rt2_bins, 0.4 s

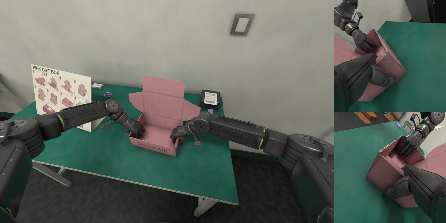R 480 -52 27, 0 -3 -100, 27 96 -3, 4, tips 16 31 105, 20 48 105, 3 48 101, -10 47 98, -31 61 95. L 515 168 25, 2 0 -100, 28 96 1, 5, tips 15 -31 105, 18 -49 106, 3 -49 104, -14 -49 99, -33 -76 91. Base. Camera 130 0 603, 70 0 -71, 0 -100 0

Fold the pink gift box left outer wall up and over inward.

0 128 128 120 132 127 127 255 128 128 128 128 128 128 128 128 128 128 128 128 128 128 128 128 128 130 128 128 128 255 128 128 128 128 128 128 128 128 128 128 128 128 128 128 128 128 128 128
